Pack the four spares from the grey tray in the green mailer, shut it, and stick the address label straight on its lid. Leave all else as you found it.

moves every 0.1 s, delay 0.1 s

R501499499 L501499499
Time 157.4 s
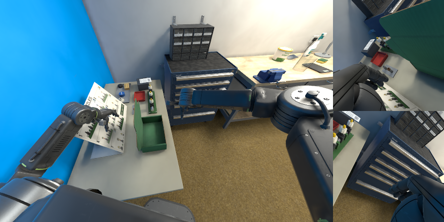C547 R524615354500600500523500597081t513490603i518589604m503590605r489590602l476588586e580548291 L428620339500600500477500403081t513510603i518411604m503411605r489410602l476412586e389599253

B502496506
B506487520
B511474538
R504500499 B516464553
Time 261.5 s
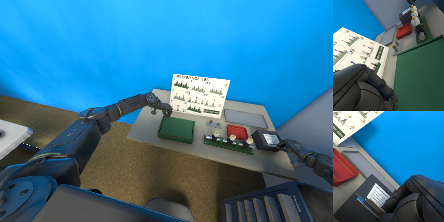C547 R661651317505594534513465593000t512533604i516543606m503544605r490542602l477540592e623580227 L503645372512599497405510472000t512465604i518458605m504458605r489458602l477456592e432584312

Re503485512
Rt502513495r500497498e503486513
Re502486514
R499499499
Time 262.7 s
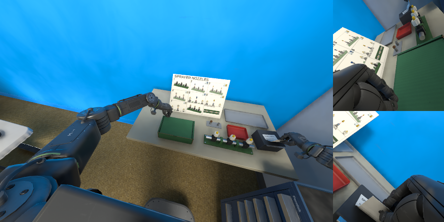C547 R662641323505594534513466593000t512535603i520541605m503544606r490541601l477540592e626566234 L503645372512599497405510472000t512465604i518458605m504458605r489458602l477456592e432584312

R496452521
R485455518502501500500e502467504
R463468515505502499500
R440483513507503499500i499491496
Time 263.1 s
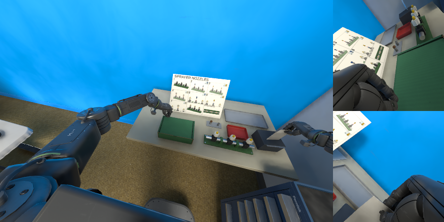C547 R661625331505594535513465593000t511535603i518542605m502544606r489540601l477540592e627555236 L503645372512599497405510472000t512465604i518458605m504458605r489458602l477456592e432584312

R425495511508503499500
R419498510509503499500
R418498510510503499500e498534487
R417497511512504498500e496529498
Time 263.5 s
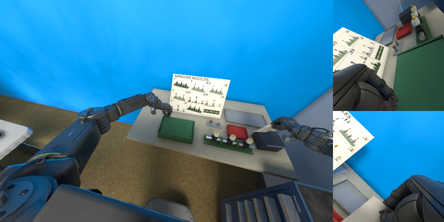C547 R642624335507591541516459590000t511534603i518542605m502544606r489540601l477540592e627560230 L503645372512599497405510472000t512465604i518458605m504458605r489458602l477456592e432584312

R415498512513504499500
R413499513513504499500
R412500513512504499500
R412501513512504499500
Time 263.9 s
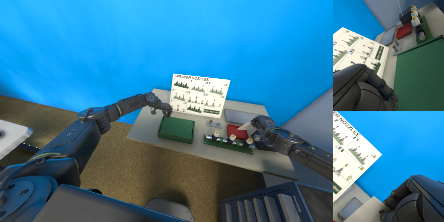C547 R617624339511586550518448584000t511534603i519542605m502544606r489540601l477540592e626569230 L503645372512599497405510472000t512465604i518458605m504458605r489458602l477456592e432584312

R412502512512504499500e478537539
R412502512511504499500t502512496i498491496m501494497e472539542
R412503512511503499500e466540545
R412503512511503499500e458542546
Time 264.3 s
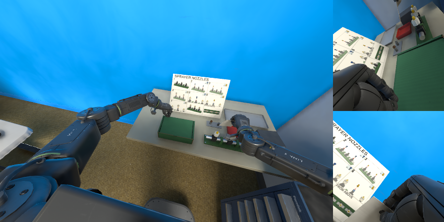C547 R587624344515578561521437575000t511534603i518542605m503544606r489540601l477540592e618583244 L503645372512599497405510472000t512465604i518458605m504458605r489458602l477456592e432584312

R412503512511503499500
R412504511511504499500e440552537
R412504511511504499500e429560526
R412505511511504499500e417565514
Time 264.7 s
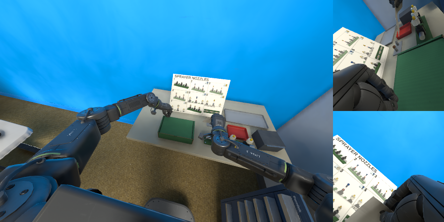C547 R564625348518571568523430568000t511534604i517542605m503544606r489540601l477540592e607593254 L503645372512599497405510472000t512465604i518458605m504458605r489458602l477456592e432584312

R413505511511504499500e407563504
R415506511511504499500e402553500
R420509510510504499500e406537501
R430513509509503499500e415524501
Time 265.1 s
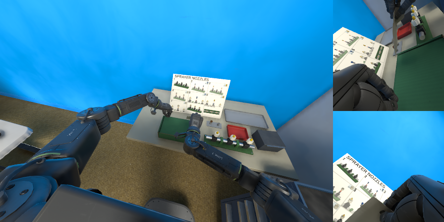C547 R537627353522563575524422558000t511534604i517542605m503544606r489540601l477540592e581613258 L503645371512599497405510472000t512465604i518458605m504458605r489458602l477456592e432584312

R450519506e438513500
R471523503504501500500e461506499
R488518500
R497511499
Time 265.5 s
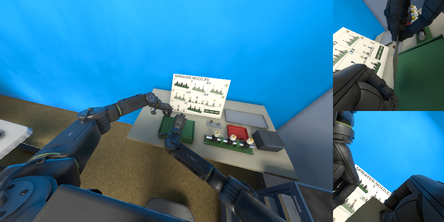C547 R519632356525556579526418551000t511534604i517542605m503544606r489540601l477540592e558619258 L504645371512599497405511472000t512465604i518458605m504458605r489458602l477456592e433584312

hold
hold
hold
hold
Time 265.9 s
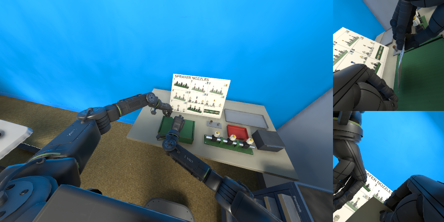C547 R518634356525556579526418550000t511534604i517542605m503544606r489540601l477540592e557619258 L503645372512599497405510472000t512465604i518458605m504458605r489458602l477456592e432584312

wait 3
R502500498
hold
R502500499
R502499499
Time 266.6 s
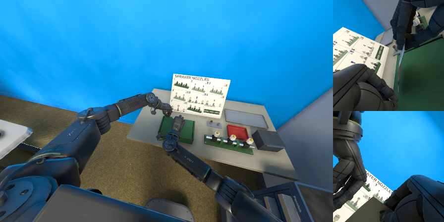C547 R518635356525556579526418550000t511534604i517542605m503544606r489540601l477540592e557619258 L503645372512599497405511472000t512465604i518458605m504458605r489458602l477456592e433584312

hold
Rt503511496
hold
R499500499501499498500 L501499498
R496502499504496496500 L501499496
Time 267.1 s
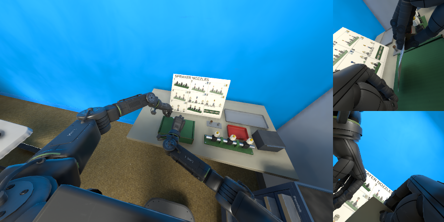C547 R519635356525556579526418550000t511534604i517542605m503544606r489540601l477540592e557619258 L503645372512599497405511472000t512465604i518458605m504458605r489458602l477456592e433584312

R495504500506495494500 L503498495
R497506500 L507498496
R498509497 L513497497
R499513493 L519497497
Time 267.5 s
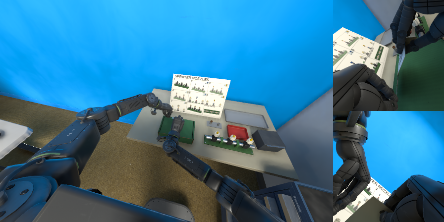C547 R517636356524551582520414548000t511534604i517542605m503544606r489540601l477540592e558619258 L504645371512599497405510472000t512465604i518458605m504458605r489458602l477456592e432584312

R498516489 L523497496
R498518486 L525499495
R497518485 L525502495500500500500
R497520485 L522505495e519500503
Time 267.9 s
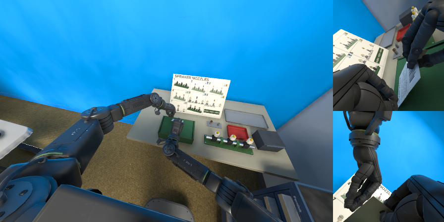C547 R517640354524550583519414547000t511534604i517542605m503544606r489540601l477540592e557620257 L510645370512599497405510472000t512465604i518458605m504458605r489458602l477456592e436584313

R498517488 L517505495
R499512492m501494496 L511503496
hold
hold
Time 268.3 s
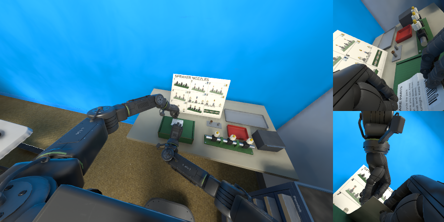C547 R516646351524550583519414547000t512534604i517542605m503543606r489540601l477540592e555621255 L516646369512599496405510472000t512465604i518458605m504458605r489458602l477456592e440584313

R500500498
hold
hold
hold
hold
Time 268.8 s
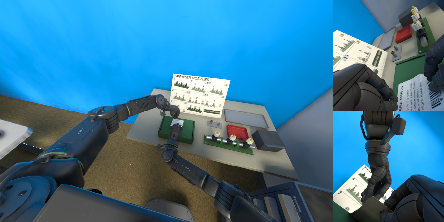C547 R516646350524550583519414547000t512534604i517542605m503543605r489540601l477540592e555621255 L516646369512599496405510472000t512465604i518458605m504458605r489458602l477456592e441584313

L501499498
L502499498
hold
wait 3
R502499498500498500500 L505505497
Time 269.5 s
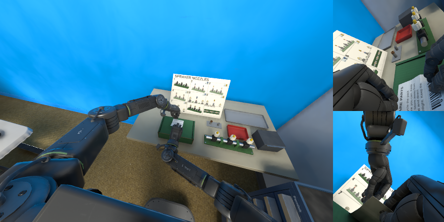C547 R516646350524550583519414547000t512534604i517542605m503543605r489540601l477540592e555621255 L517646369512599496405510472000t512465604i518458605m504458605r489458602l477456592e441584313

R503499498500497500500 L510512496
L511518495
L510520496
L506518497
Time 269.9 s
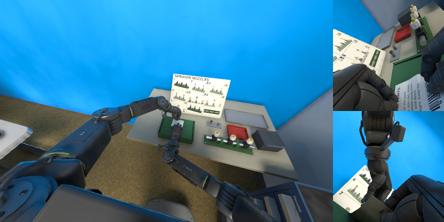C547 R516646350522551583518414548000t512534604i517542605m503543605r489540601l477540592e557621254 L519650368512599496405510472000t512465604i518458605m504458605r489458602l477456592e444585313

Rt502509497i500493497m501496498 L502515498
R501500499t501503499i500497499m500499499
R501501499t500499500i500501500m500501500r500501500
R501502499t500499500r500502500l500502500 Lt501493498i499505498m500501499
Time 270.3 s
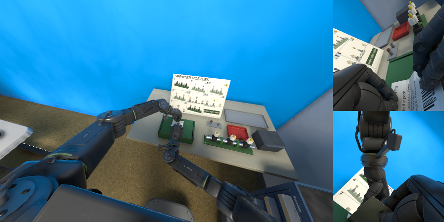C547 R516646350522550584518414548000t512533604i518543605m503544605r489540601l477540592e557621254 L520654368512599496405511472000t512465604i518458605m504458605r489458602l477456592e447588312

R500503499t500498500i500502500m500502500r500503500l500503500 L500502499t502486495i499509497m500503499
R500503498t500497500i500503500m500503500r500503500l500503500 Lt503481491i499512495m500505498
R500502497t500493500i500507500m500507500r500507500l500506500
R499501492t501486500i500513500m500512500r500512500l499516500
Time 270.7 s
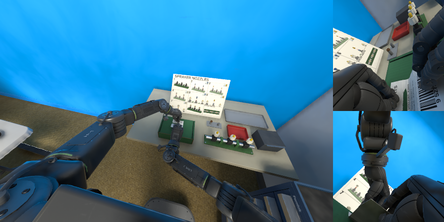C547 R516647350522550584517414547002t512531604i517545605m503547605r489543601l477543592e557621255 L520655368512599496405511472000t513460603i521460605m503459604r489458602l477456592e448588312

R497501486t501484500i500512500m500511500l500517500 Lt502487494i495506497
R495501479t501486500r500510501l500511500
R493502473t500496500l500505499e500510478 Li496507497
R493503468t500503501e498512471 Li499509496
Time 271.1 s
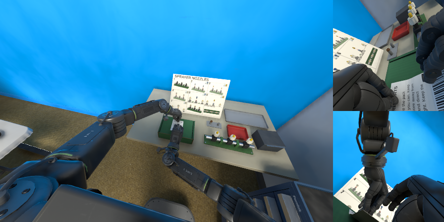C547 R515648346522551584518414548031t513515604i518558605m503559605r489557602l477559592e557622253 L520655368512599497405511472000t511458601i517460605m503459604r489458602l477456592e448588312

R493503467t500505501r500502500e496513467
R495502475t500504500r500501500e496509475 Lt503491496i499508497m501503499
R497501485501500500500 Lt501502500i499501500m500500501
Lt500505501i500499500m500499501
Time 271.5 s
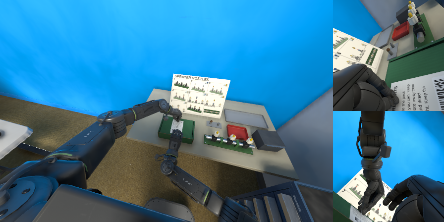C547 R513648337522551583518414548027t513519605i518558605m503559605r489559602l477561591e557626244 L520654368512599497405511472000t511457601i518460605m503459604r489458602l477456592e448588312

hold
Lt500504500i501499500
Li501499501
Lt499504501m499499502
Lt498504501i501499501
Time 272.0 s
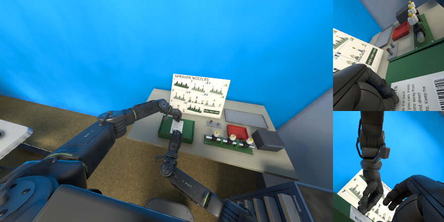C547 R513649336522550584518414547027t513520604i518558605m503559605r489559602l477561591e556626242 L520655368512599497405511472000t512459600i520460605m503459604r489458602l477456592e448588312

hold
R499500500
Li501498501
Lt498504500m500497502
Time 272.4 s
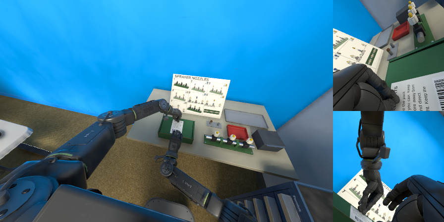C547 R513649336522550584518414547027t513520604i518558605m503559605r489559602l477561591e556626242 L520654368512599497405511472000t512460601i520460605m503460604r489458602l477456592e448588312

hold
hold
hold
hold
R495515492494497499500
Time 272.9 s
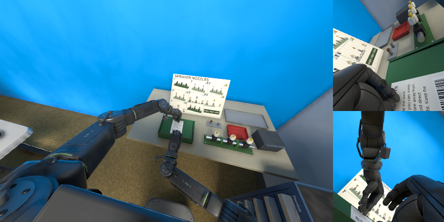C547 R513649336522550584518414547027t513520604i518558605m503559605r489559602l477561591e556626242 L520654368512599497405511472000t512461600i521458605m503460604r489458602l477456592e448588312

R490531485488496498500
R490541485486496498500
R494541491487497500500
R498533500491498501500
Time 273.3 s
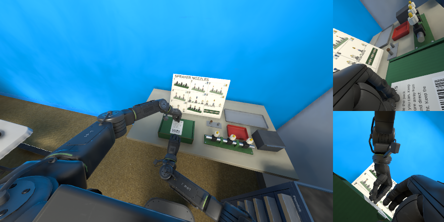C547 R510659333519559578514420558027t513520604i518558605m503559605r489559602l476561591e554627240 L520654369512599497405511472000t512461600i521458606m503460604r489458602l477456592e448588312

R501523507493499501500 L499501498
R502513507496500501500 L500501493
R502506505 L500502488i499500500m499498502
L498502481
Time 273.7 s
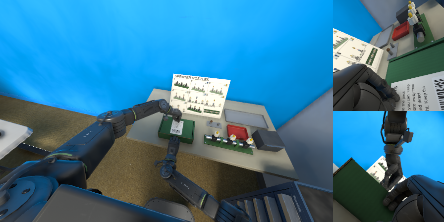C547 R510665334518564575515423562027t513520604i518558605m503559605r489559602l476561591e553626241 L520654368512599497405511472000t512461600i521458606m503460604r489458602l477456592e447588312

L496502476i499501500
L495502472t497502501
L494502471
L493503471m500497501e477496498
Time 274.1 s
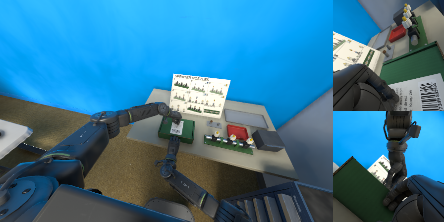C547 R511665335518564574515423562027t513520604i518558605m503559605r489559602l476561591e553626242 L519655362512599497405511472000t512462600i520458605m503461604r489458602l477456592e441588312

L493503471
L493503470
L494502470
L494502470
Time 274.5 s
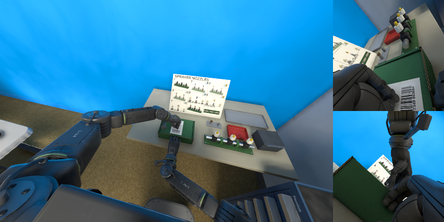C547 R511666335518564574515423562027t513520604i518558605m503559605r489559602l476561591e553626242 L517655354512599497405511472000t512461600i520458605m503460603r489458602l477456592e434587311

L494502471
L494502474
L495501477
L496501483
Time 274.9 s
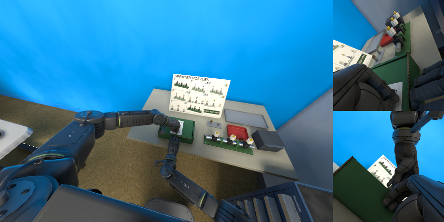C547 R511666335518564574515423562027t513520604i518558605m503559605r489559602l476561591e553626242 L516655346512599497405511472000t512461600i520458605m503460603r489458602l477456592e428586310

hold
hold
hold
hold
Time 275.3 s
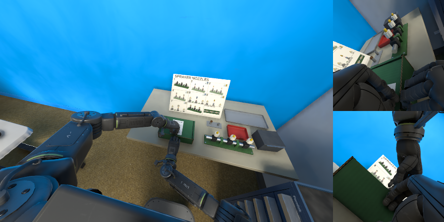C547 R511666335518564574515423562027t513520604i518558605m503559605r489559602l476561591e553626242 L515655343512599497405511472000t512461600i520458605m503460604r489458602l477456592e426586309

L500491498
R500499497 L499480498t498503501
R500496490 L495464500t498509501i501495501m499493502r500494501l499495501
R501492480t500497500i500503500m500503500r500503500l500503500 L488452501t497520502i501485503m498483502r500489501l498488501e480474503
R505484468t500494500i500507500m500506500r500507500l501506500 L476446500t498525502i500476502m498478502r500480500l500481500e471469500
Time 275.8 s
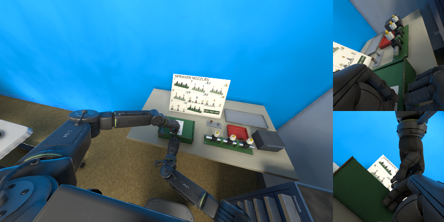C547 R510665334518564574515423563027t513520604i518558605m503559605r489559602l476561591e553626241 L514651343512599496405511472000t511464601i520458606m502457605r489456602l477455592e424583309

R510477459t500494500m500506500r500506500 L467446498t500518501i500479501m501485500r500486499
R513472458l500504500 L463454496i500487499m502491499r500490499l501491499
R514471461 L466464494t502503500i499490498r500494500l501494499
R511478473e518500475 L476477495t502501501
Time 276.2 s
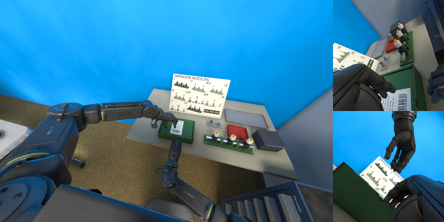C547 R512660324518565574515424563039t513514604i518565605m503565605r489566602l477567591e560628232 L506635343512599497405511472038t509487603i520437609m502436606r489438602l476437592e414574308

Re509500484 Li499499498
R504494494 Lt501499501i499502499
hold
hold
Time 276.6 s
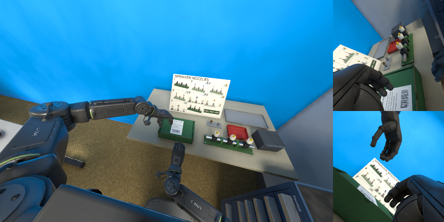C547 R515654317518564574515424563040t513513604i518565605m503566605r489566602l477568591e564628226 L500630343512599497405511472041t511488604i519434606m503435605r489434602l477433592e408571306

hold
Lt501500501
hold
hold
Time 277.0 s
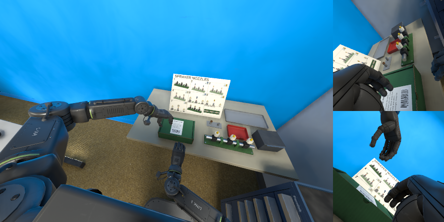C547 R515654317518564574515423562040t513513604i518565605m503566605r489566602l477568591e564628226 L500629342512599496405511472040t512487604i518434606m503435605r489434602l477433592e408571306

R501500498 Li499501499
hold
hold
hold
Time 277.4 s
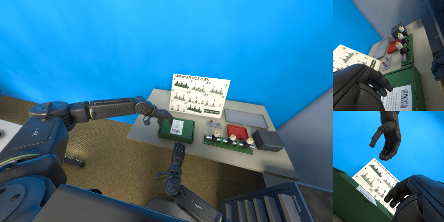C547 R515654317518564574515423562040t513513604i518565605m503566605r489566602l477568591e564628226 L500629342512599496405511472040t512487605i518435605m503435605r489434602l477433592e408571306

R501499499
done
